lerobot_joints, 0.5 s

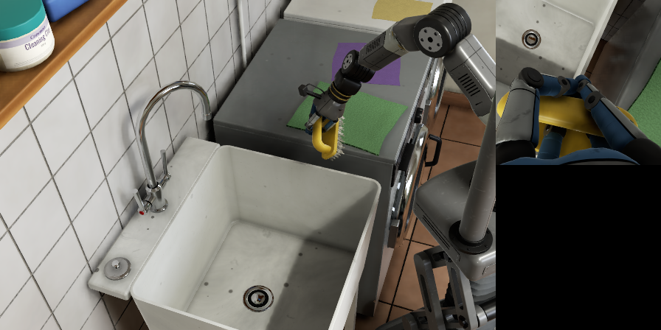R joints -22 44 96 52 28 44, 445 269 994, 18 48 -86, 44 -82 -36, 2, tips 0 -9 114, 4 0 127, 0 7 128, -3 0 123. Torso joints 330. Camera -676 839 2127, 67 -23 -71, -39 -92 -7
{"j1.pos": -22.5, "j2.pos": 43.6, "j3.pos": 96.1, "j4.pos": 52.3, "j5.pos": 28.3, "j6.pos": 43.9, "grip.pos": 2, "thumb_x.pos": 0.0, "thumb_y.pos": -8.9, "thumb_z.pos": 113.8, "index_x.pos": 3.6, "index_y.pos": 0.0, "index_z.pos": 126.9, "middle_x.pos": 0.0, "middle_y.pos": 6.6, "middle_z.pos": 128.0, "ring_x.pos": -2.7, "ring_y.pos": 0.0, "ring_z.pos": 123.1, "t1.pos": 329.8}

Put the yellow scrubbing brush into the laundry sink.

{"j1.pos": -37.4, "j2.pos": 47.5, "j3.pos": 95.8, "j4.pos": 57.0, "j5.pos": 22.9, "j6.pos": 43.7, "grip.pos": 0, "thumb_x.pos": 0.0, "thumb_y.pos": -3.8, "thumb_z.pos": 109.6, "index_x.pos": -47.2, "index_y.pos": 0.0, "index_z.pos": 69.0, "middle_x.pos": 0.0, "middle_y.pos": -47.3, "middle_z.pos": 70.0, "ring_x.pos": 37.5, "ring_y.pos": 0.0, "ring_z.pos": 75.1, "t1.pos": 329.8}
